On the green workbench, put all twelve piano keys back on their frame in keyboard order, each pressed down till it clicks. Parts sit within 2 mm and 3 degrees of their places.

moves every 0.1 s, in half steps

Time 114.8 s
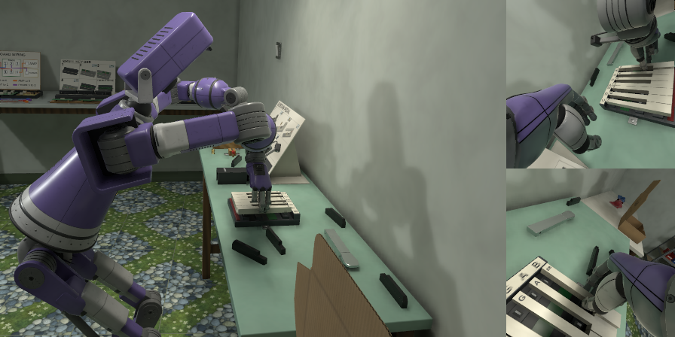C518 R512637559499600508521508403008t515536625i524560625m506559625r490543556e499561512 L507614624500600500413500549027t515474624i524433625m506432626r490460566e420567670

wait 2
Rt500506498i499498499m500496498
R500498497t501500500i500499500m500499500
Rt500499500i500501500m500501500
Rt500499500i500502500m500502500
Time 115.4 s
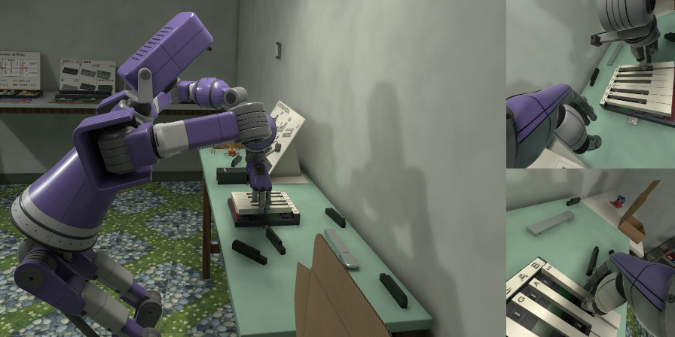C518 R512637559499600508521508403011t515535625i524561625m507560626r490543556e499561512 L507614624500600500413500549027t515474624i524433625m506432626r490460566e420567670

Rt500499500i500503500m500503500
Rt500498500i500503500m500503500
Rt500496500m500503500
Rt500496499m500501500r500498504
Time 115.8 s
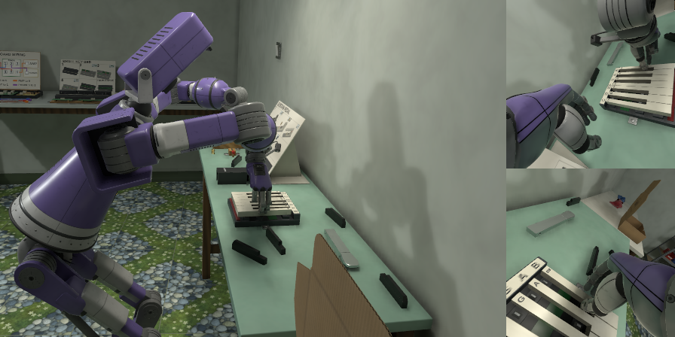C518 R512637559499600508521508403016t515532625i524564625m507563625r490543556e499561512 L507614624500600500413500549027t515474624i524433625m506432626r490460566e420567670

Rt500506499i500498500m500496500r500497510
R500492500i500496501m500495500
R500486500500502500500t500505500i500496500m500494500
R502486503497502500500t500504500i500495500m500494500
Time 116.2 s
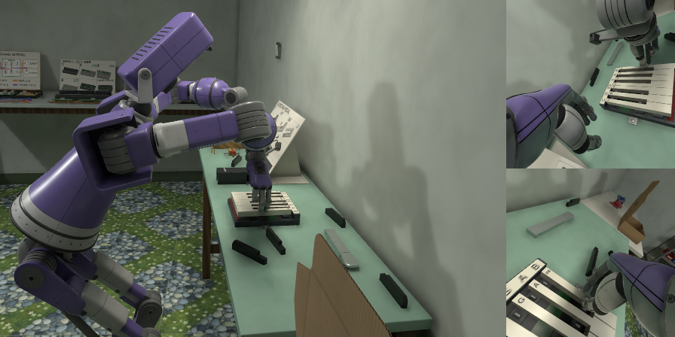C518 R512635559499600508521508402008t515537624i524561626m507559626r490540566e499560512 L507614624500600500413500549027t515474624i524433625m506432626r490460566e420567670

R506494508494504499500t500504500i500494500m500494500
R510498510492504499500t500504500i500495500m500494500
R509500508489504499500t500504500i500494500m500495500
R506502505492502499500t500502499i499498499m500498499
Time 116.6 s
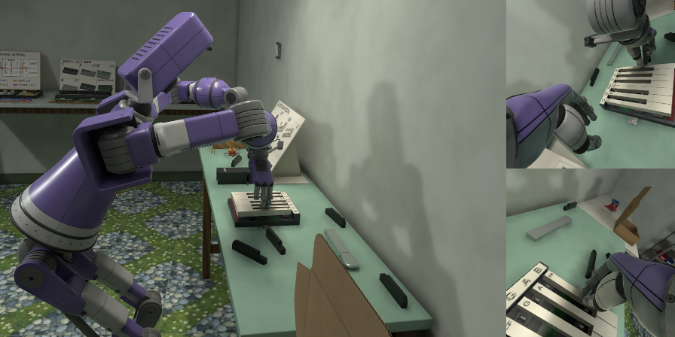C518 R514634560499600502518502402000t516541625i524555626m507552626r490540566e498560516 L507614624500600500413500549027t515474624i524433625m506432626r490460566e420567670

R502504503t500507498i499496499m499497498r500500499
R503508500t500511496i499495498m499495497r500500497
R501514502t500508498i499496499
R500516500t500503499i500498499m500498499r500500497
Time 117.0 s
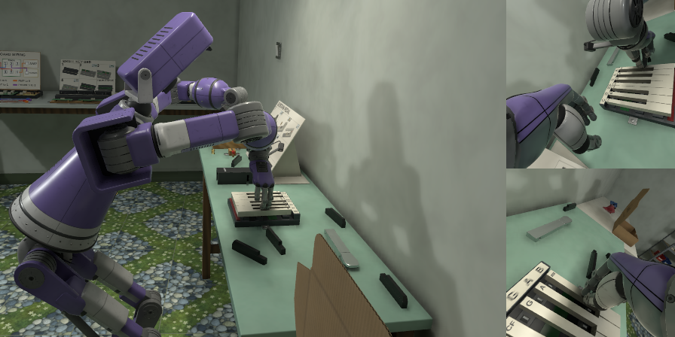C518 R514636560500600500518500402000t515544624i524552625m506551625r490540564e498562518 L507613624500600500413500549027t515474624i524433625m506432626r490460566e420567670

R498518501500500500500r500500497
R498524501
R500528503r500501498
R498528504t500506498i499499500m500498500
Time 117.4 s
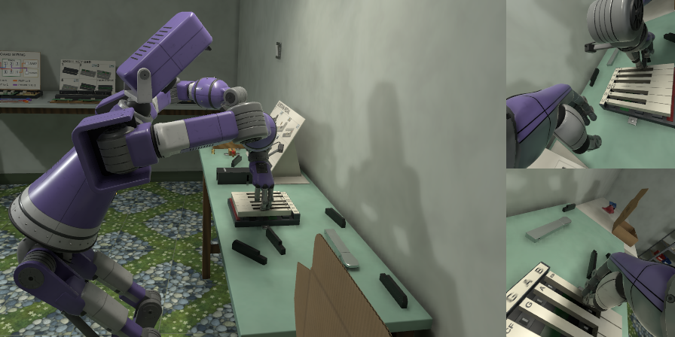C518 R514636560501600500517499401000t515542624i523551624m506550624r490540561e498562518 L506613624500600500413500549027t515474624i524433625m506432626r490460566e420567670

R498528504t501511496i499498500m500497499r500501499
Rt501512496i499497500m500496499r500501498
Rr500501497
R496526505m500497499 L502502503
R496514505t501505498i500503500m500502500r500499501 L501504517500498500500
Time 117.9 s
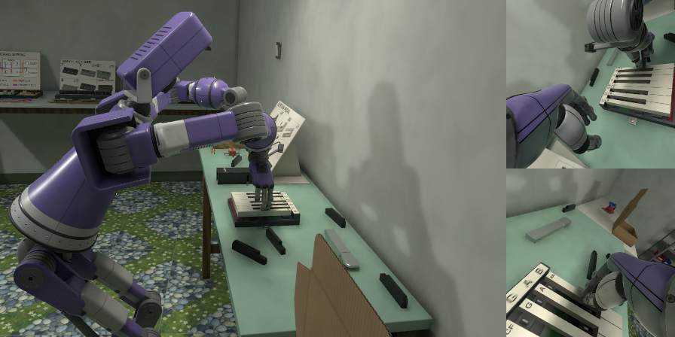C518 R515636560501600499517499401000t515542624i523550624m506549624r490542558e498562518 L506613624500600500413500549027t515474624i524433625m506432626r490460566e420567670

R498496504t500493500i501511502m500512501r500499505 L496506538500496500500
R499464498501498502500t500484500i501513501m500513500r500498508 L487510571500494500500
R501432489500494500500t500483501i500512501m500514501r500499506 L477514601500492500500
R507428467500484500500i500509499m500510500r500500504 L470520622500490500500
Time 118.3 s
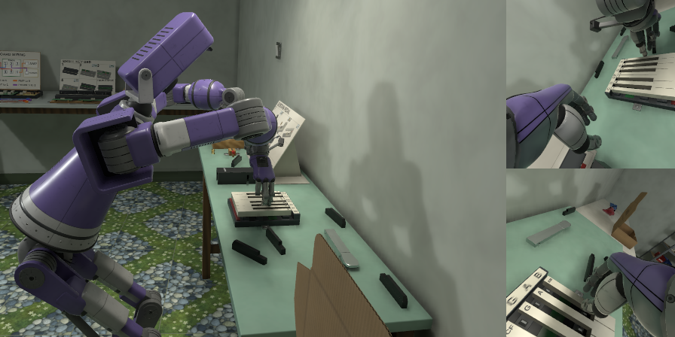C518 R515629559500600500519500402017t515530624i524562626m506562625r490540565e498558516 L504616638500600500411500546027t515474624i524433625m506432626r490460566e412571672

R515446441500474500500e495450428 L470522629500490500500
R526462406500460500500i500503500m500502500r500500501e489444397 L471522636500488500500
R532472387500450500500e482454372 L473522632501488502500
R532474377500446500500e473472354 L471522633501488502500
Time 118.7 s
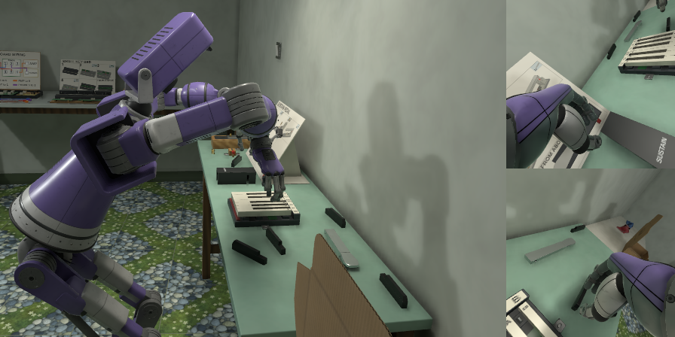C518 R520620541501600501546500411027t515526625i524568625m506568625r490540566e496547495 L497620666500600499408500538027t515474624i524433625m506432626r490460566e403575673

R532476377500446500500e460484349 L471520633501490502500
R531478386498448501500e451502351 L471520633502490499500
R526480399498454501500e451530364 L472520630502488499500
R518486425500466500500e459540398 L474522621501488502500
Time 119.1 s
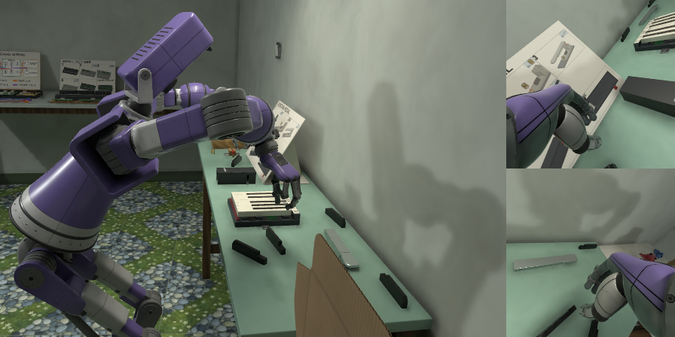C518 R526615518500600501575500434027t515526625i524568626m506568625r490540566e487548464 L491624694501600499405501531027t515474624i524433625m506432626r490460566e403576673

R512492450500478500500e470530435 L478524605501490502500
R509498478 L486534574503494500500
L493544543
R500500500500500500500 L499542518
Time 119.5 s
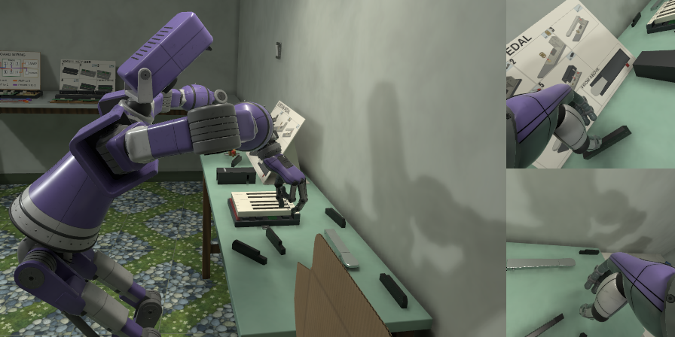C518 R528614511500600501581501442027t515526625i524568626m506568625r490540566e483552455 L487631711500600499404500526027t515474624i524433625m506432626r490460566e410576672

L501528504
L500514500
hold
hold
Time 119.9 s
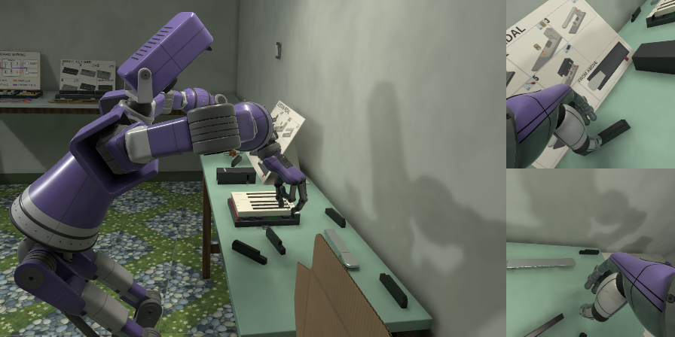C518 R528614511500600501582501442027t515526625i524568626m506568625r490540566e483552455 L487635711500600500404500526027t515474624i524433625m506432626r490460566e411577672

hold
L499508498
L499516498
L497526500
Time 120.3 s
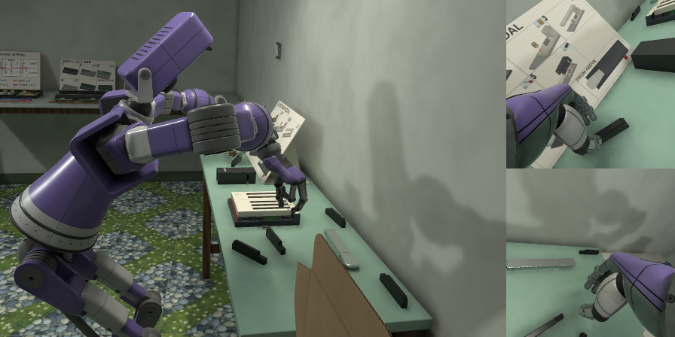C518 R528614511500600501582501442027t515526625i524568626m506568625r490540566e483552455 L487637711500600500404500526027t515474624i524433625m506432626r490460566e411577672

L499530498
L500528500
L500522500e510498503
L500516500
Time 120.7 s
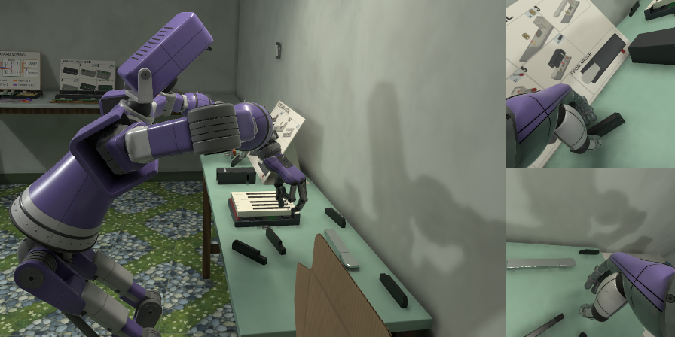C518 R528614511500600501582501442027t515526625i524568626m506568625r490540566e483552455 L487643711500600500404500526027t515474624i524433625m506432626r490460566e412578672

L500508500500500500500
hold
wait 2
Lt500494500i500504500m500506500
hold
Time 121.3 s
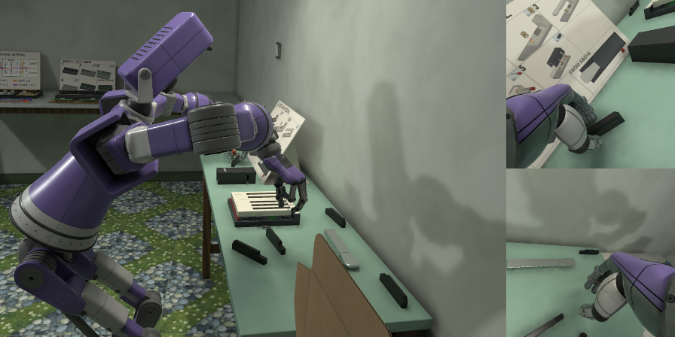C518 R528614511500600501582501442027t515526625i524568626m506568625r490540566e483552455 L487644711500600500404500526025t515473624i524433625m506434626r490460566e413578672

Lm500506500
Lt500496500i500504500m500506499
Lt500496500i500504500m500506500
Lt500496500i500504500m500505500
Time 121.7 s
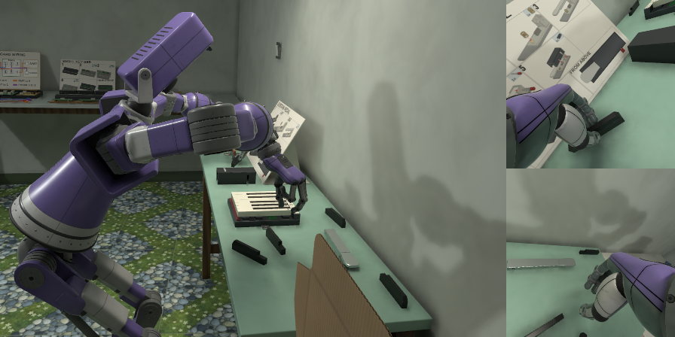C518 R528614511500600501582501442027t515526625i524568626m506568625r490540566e483552455 L487644711500600500404500526012t515467624i524439625m506442625r490460566e413578672

Lt500496500i500504500m500505500
Lt499501500i500504501m500500499
Li500504500
Lt500497499i500501500m500502499
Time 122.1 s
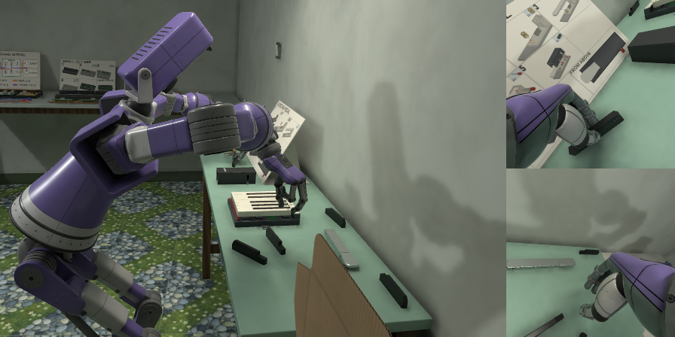C518 R528614511500600501582501442027t515526625i524568626m506568625r490540566e483552455 L487644711500600500404500526010t515467625i524443626m506443625r490460566e413578672

Lt501491498i500501499m500505499r500500499
Lt501487496i499502498m500506498r500500497
Lt501486496i499504498m499507497
Li499505498r500500497
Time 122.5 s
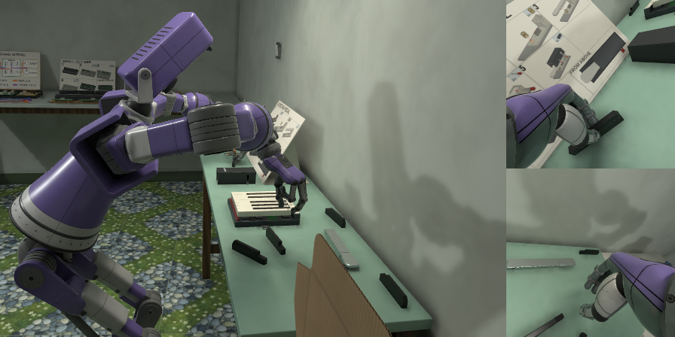C518 R528614511500600501582501442027t515526625i524568626m506568625r490540566e483552455 L487644711500600500404500526007t516464624i524442625m507444625r490460564e413578672

L500496500r500500497
L500486500r500500497
L500468500r500500497
L502450499
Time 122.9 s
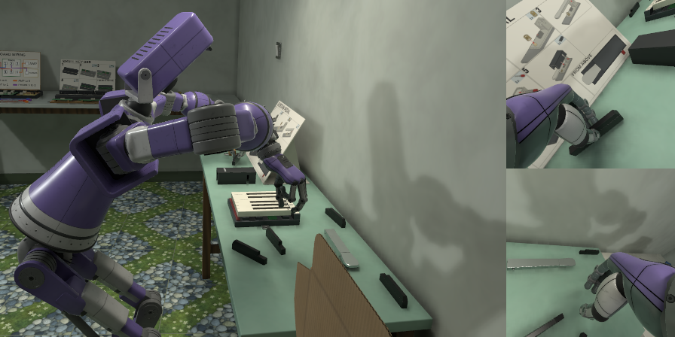C518 R528614511500600501582501442027t515526625i524568626m506568625r490540566e483552455 L487640711500600500404500526006t516464624i524442625m506444625r490460560e412577672

L500440500r500499497
L500436500
L500444500
L500462500m500508497r500499498
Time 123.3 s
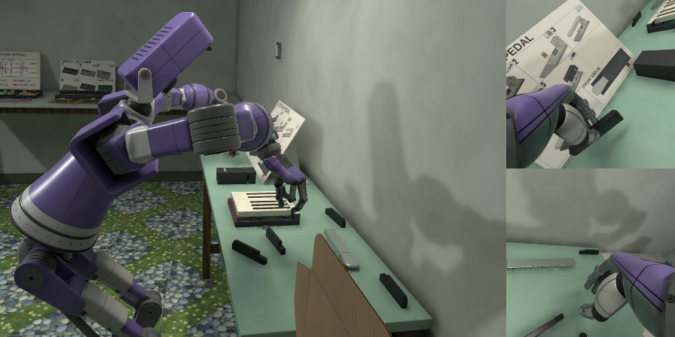C518 R528614511500600501582501442027t515526625i524568626m506568625r490540566e483552455 L487628711500600500404500526006t516464624i524442625m506444625r490459558e410575672

L501478502
hold
Lt501488496r500498499
hold
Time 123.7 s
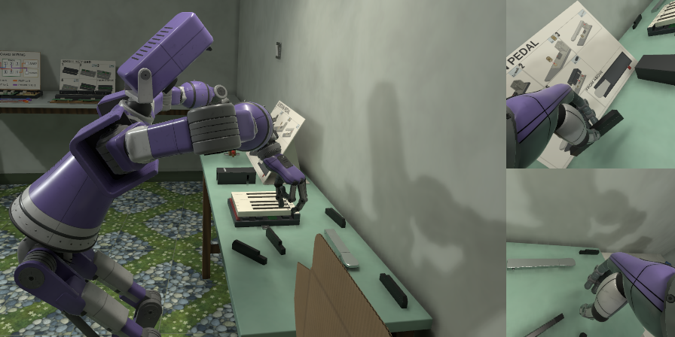C518 R528614511500600501582501442027t515526625i524568626m506568625r490540566e483552455 L487625711500600500404500526006t516464624i524442625m507444626r490458556e410574672

hold
L500496500
L502492496
L504492479500506500500
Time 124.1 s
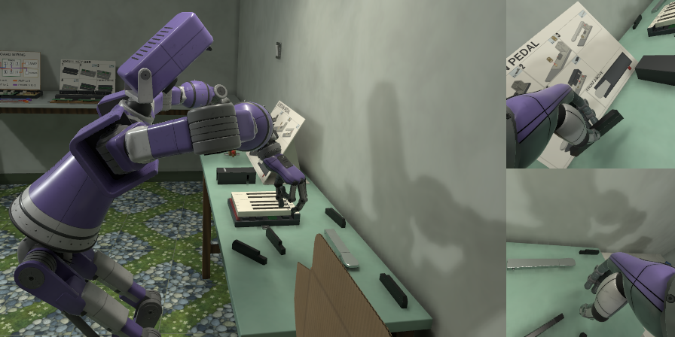C518 R528614511500600501582501442027t515526625i524568626m506568625r490540566e483552455 L487624711500600500404500526006t516464624i524442625m507444626r490456555e410574672

L508496458501512502500
L518500425500522503500
L525500398500530503500
L529500377501536504500
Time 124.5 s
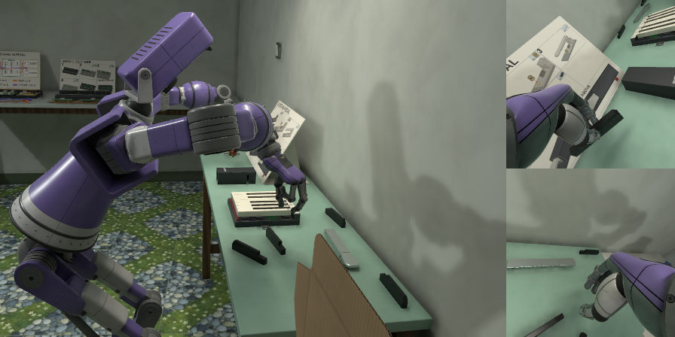C518 R528614511500600501582501442027t515526625i524568626m506568625r490540566e483552455 L491624697498600500408498540006t516464624i524442625m507444626r490456555e407575673

Re499500498 L529500367502540503500e507490500
L531500363502542503500
L532498367502540503500
L532500364501540504500
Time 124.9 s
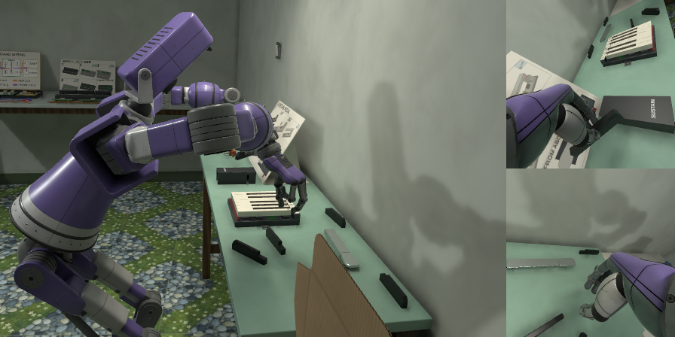C518 R528614511500600501582501442027t515526625i524568626m506568625r490540566e483552455 L497624668496600504424494565006t516464624i524442625m507444626r490456555e411573672

L530500366502540503500t500489497m499508496
L531498363501540502500e561476488
L531498363501540502500e572472482
L530498366503540500500e580474476
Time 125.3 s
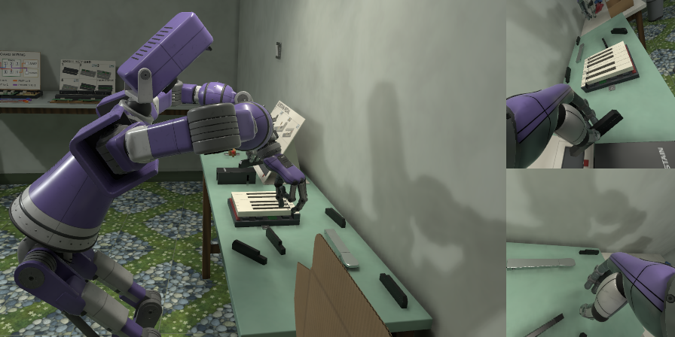C518 R528614511500600501582500442027t515526625i524568626m506568625r490540566e483552455 L504623640496600507446492584006t516465625i524443625m506445625r490456555e423568670

L531500363504540502500e588474467
L530500366503538500500e592476459
L530500368503538500500e592482452
L528500375503536500500e591488445
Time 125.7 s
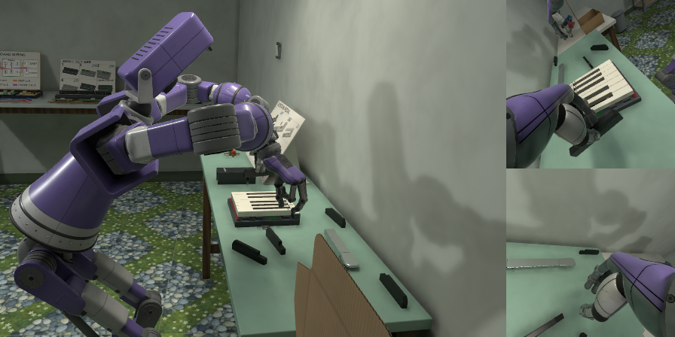C518 R528614511500600501582500442027t515526625i524568626m506568625r490540566e483552455 L510624612497599512472488595006t516465625i524443625m506445625r490456555e443563662

L525502388503534500500e582488442
L518512418502524499500
L511522449500516500500
L506526478
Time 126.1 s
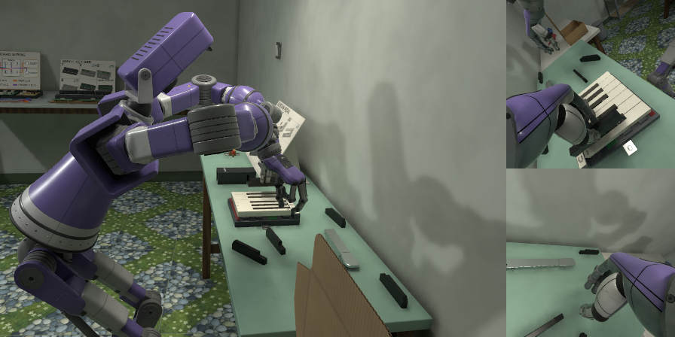C518 R528614511500600501582501442027t515526625i524568626m506568625r490540566e483552455 L515626594499599514491486599006t516465625i524443625m506445625r490456555e456562652

R500500500 L502522496
L500514500t500488496i499504499m499508496
hold
hold
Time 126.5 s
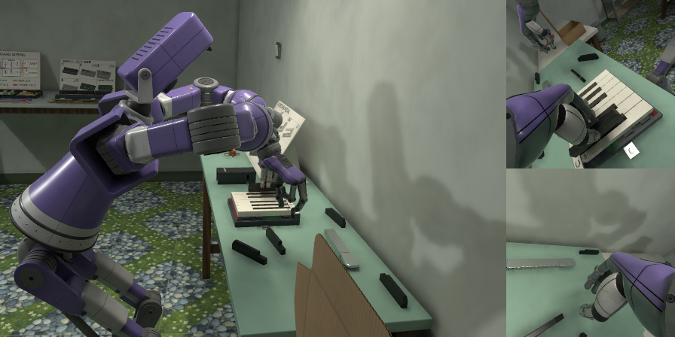C518 R528614511500600501582501442027t515526625i524568626m506568625r490540566e483552455 L515629593499599513492487599006t516465625i523442625m506445625r490456555e457564652

hold
hold
L500500500503502500500
L500502500504504502500
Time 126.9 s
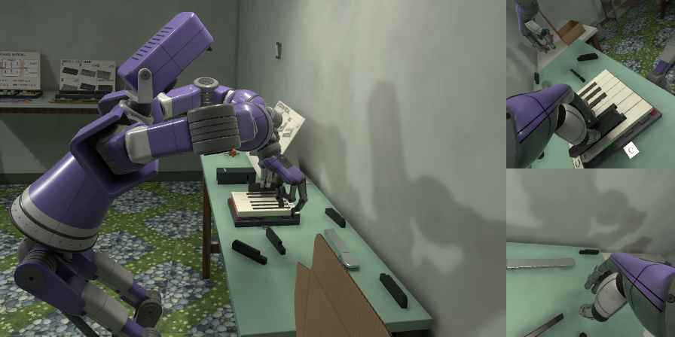C518 R528614511500600501582501442027t515526625i524568626m506568625r490540566e483552455 L515629593499599514493486599006t516465625i523442625m506445625r490456555e458564651

L500504500504504502500
L500504500502504503500
L500506500
L500510500
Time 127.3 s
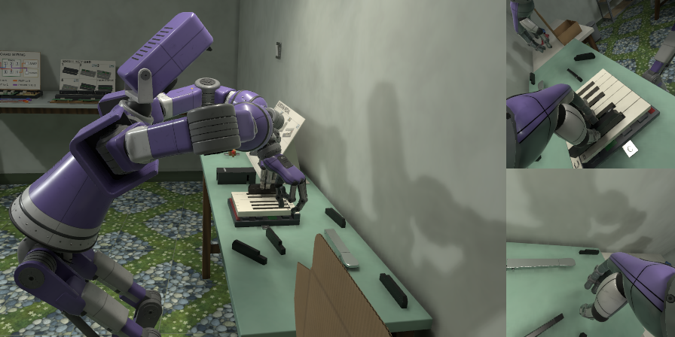C518 R528614511500600501582501442027t515526625i524568626m506568625r490540566e483552455 L515630593498599516495484599006t516465625i523442625m506445625r490456555e459564650

L500510500t499489496
L500508500
L500504497
L501502494
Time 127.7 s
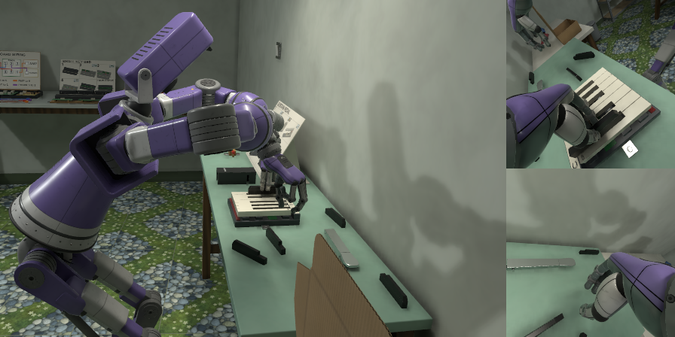C518 R528614511500600501582501442027t515526625i524568626m506568625r490540566e483552455 L515632593498599516495484599006t515465624i523443625m506445625r490456555e459565650

L501502494
hold
L498504501494500499500
L496504505486500498500
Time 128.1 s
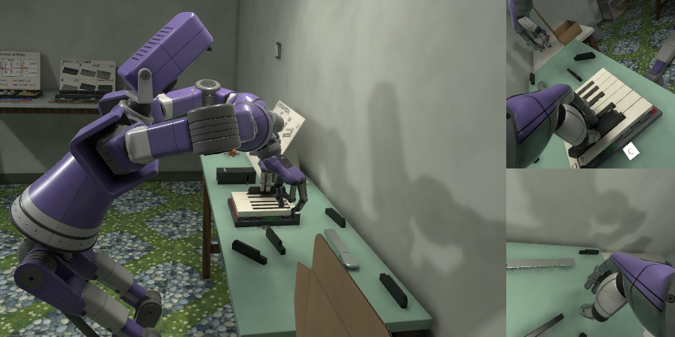C518 R528614511500600501582501442027t515526625i524568626m506568625r490540566e483552455 L515632592498599513495487599006t515465624i523443625m506445625r490456555e459566650

L496506511479500496500
L495506514475500494500
L496506511482500496500
L496508505e490504507
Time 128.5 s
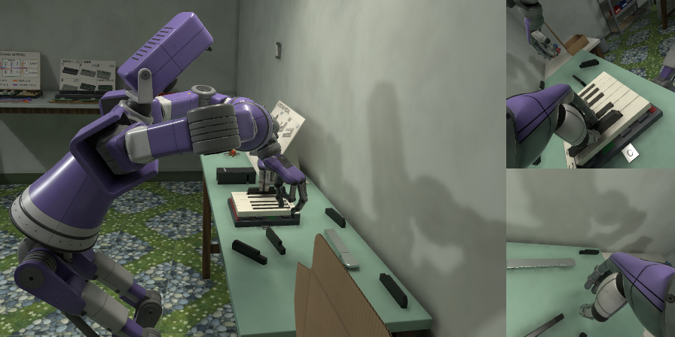C518 R528614511500600501582501442027t515526625i524568626m506568625r490540566e483552455 L514634594501600499495501600006t515465624i523443625m506445625r490456555e454571656

Re501500502 L499508498
hold
hold
hold
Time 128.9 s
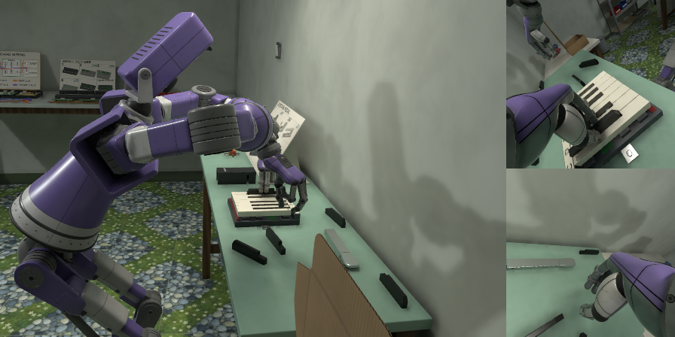C518 R528614511500600501582501442027t515526625i524568626m506568625r490540566e483552455 L514634593501600499495501600006t515465624i523443625m506445625r490456555e454572655

L500498500t499490497i500503499m500507496
Lt499496499i500501500m500503499
L500498500t500501500i500499500m500499500
Lt500501500
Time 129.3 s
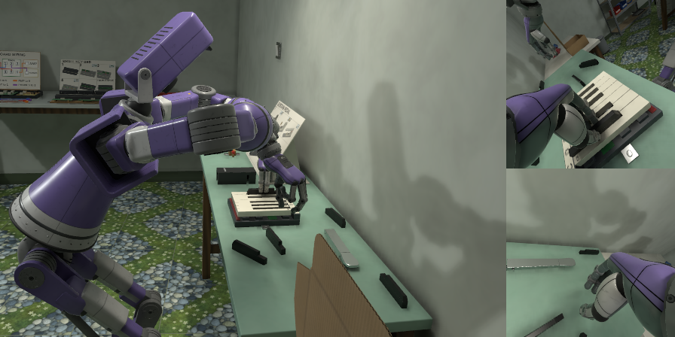C518 R528614511500600501582501442027t515526625i524568626m506568625r490540566e483552455 L514634593501600499495501600009t515467625i523442625m506444625r490456555e454572656

Lt500502500i500498500m500498500
Lt500502500i500497500m500498500
Lt500503500i500496500m500497500
Lt500501500i500498500m500495500r500502503
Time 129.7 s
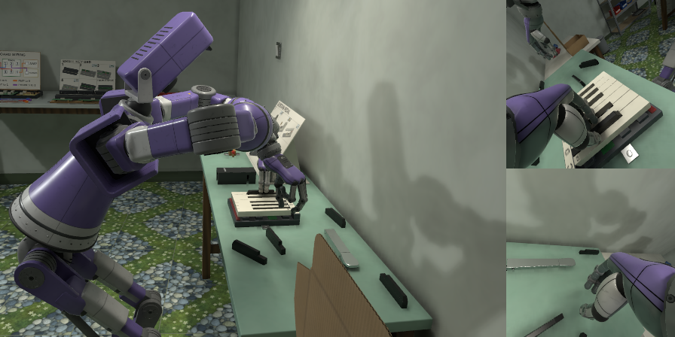C518 R528614511500600501582501442027t515526625i524568626m506568625r490540566e483552455 L514634593501600499495501600015t515469625i523438625m506441625r490456555e454572656

Li500499500r500503506
L500498500t500494500i500504500m500505500r500503510
L500490500t500493500i500505500m500505500
L501484502500498500500i500505500m500505500
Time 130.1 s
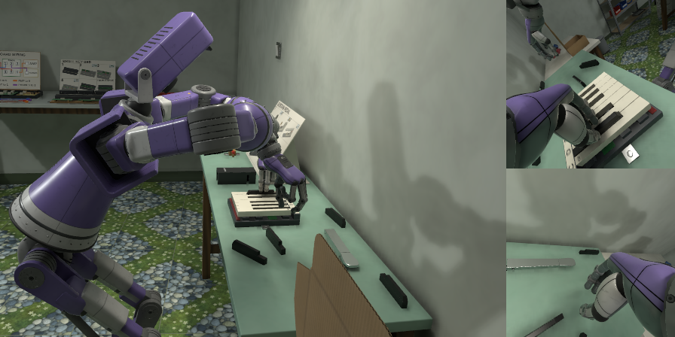C518 R528614511500600501582501442027t515526625i524568626m506568625r490540566e483552455 L514633594501600499495501600008t515465625i524441626m506443626r490460565e454571656

L502486503498492501500t500494500i500505500m500505500
L504494505498488501500t500495500i500505500m500505500e495490504
L504498505501486502500t500495500i500506500m500505500
L504500505501486502500t500496499i500502499m500502499
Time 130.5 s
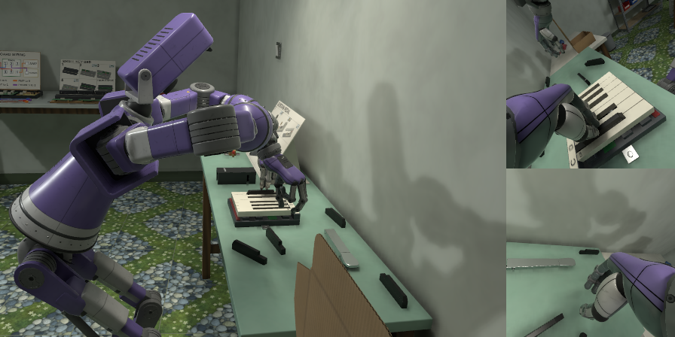C518 R528614511500600501582501442027t515526625i524568626m506568625r490540566e483552455 L514631594500600499486501599000t516459625i524447626m506449626r490460566e453569656

L502502503500488500500t500492497i499503498m500503498r500500499
L500506503t501487496i499505498m500506497r500500497
L500510500t500493498i499503499m500503499
L500514500t500496499i500502500r500500497
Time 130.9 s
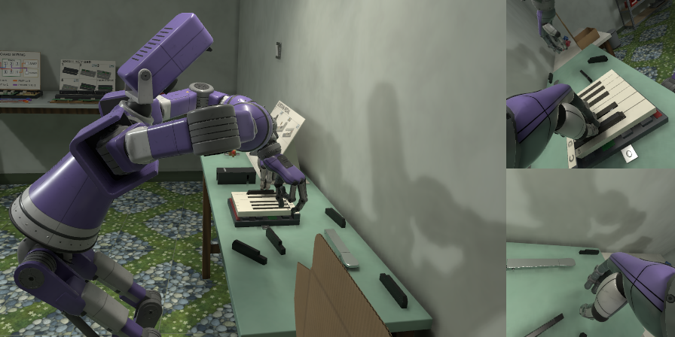C518 R528614511500600501582501442027t515526625i524568626m506568625r490540566e483552455 L515633595500600499482501598000t516456624i524448625m506449625r490460563e452570657

L500516500m500502499r500500497
L498520501r500499498
L500526503501500502500r500499498
L500530503
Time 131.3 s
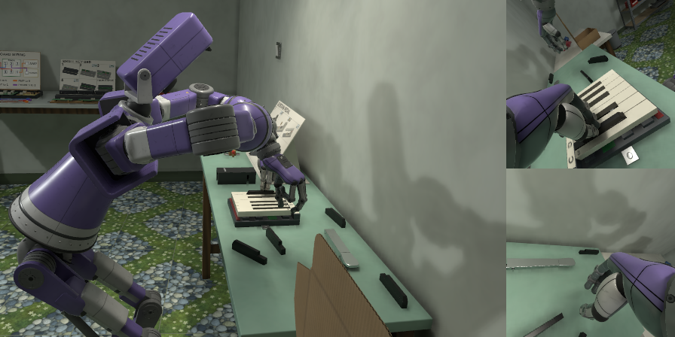C518 R527614511500600501582500442027t515526625i524568626m506568625r490540566e483552455 L515633594501600498482502598000t515458625i524450625m506450625r490459560e452570657

hold
Lt500492497i499501499m500502499r500500501
Lt501487495i499502499m499504498r500500499
Lr500499498
R503500498 L500524507t501488496m500503499
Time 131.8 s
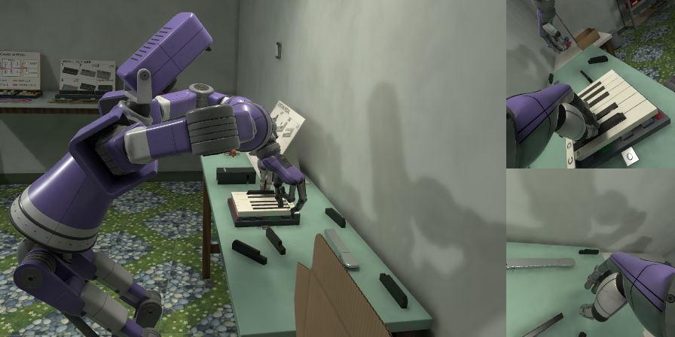C518 R527614511500600501582500442027t515526625i524568626m506568625r490540566e483552455 L515633594501600498482502598000t515457624i523451624m506451624r490458559e452571657

R506500485 L500510507t501497498i500496501m501497500r500500501
R512500466 L500494507t500509500i502489501m501487501r500501505
R515500438e469532450 L500472503t500516500i501484501m500487500r500502507e497480500
R519500410 L498458491500502500500m500486501r500501505
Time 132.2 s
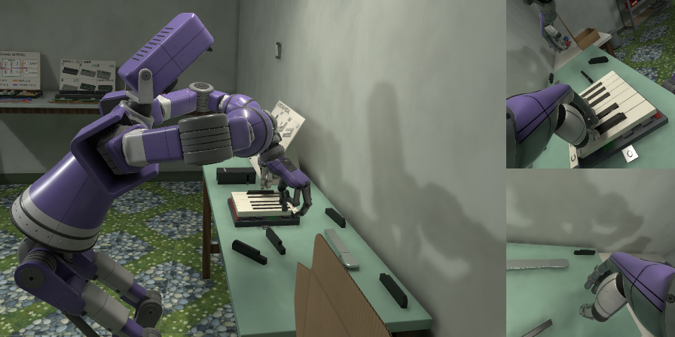C518 R530613501500600501582501442027t515526625i524568626m506568625r490540566e479555449 L515630595500600499482501598014t515467624i524438625m506439625r490460564e452569657

R519500387 L495468471500508500500i499492500r500501503
R523500379499500498500e434548434 L491488446500518500500t500504500
R524500378e433546443 L488498416500526500500r500500501
R524500378e435540452 L485500388500534500500
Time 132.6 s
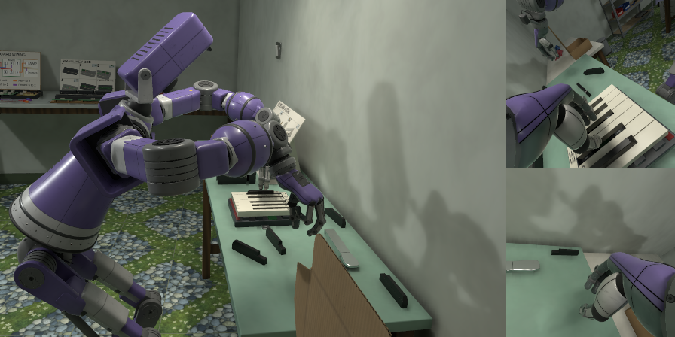C518 R534613479500600500582500442027t515526625i524568626m506568625r490540566e465565435 L513627584500600499494501600025t515473624i523433625m507433625r490460566e457567652

R521500390 L482500372500540500500
R518500405497498500500 L482500368500542500500e569498416
R513500435 L480500366500542500500e567498403
R506500462 L480500369500540500500e561500395
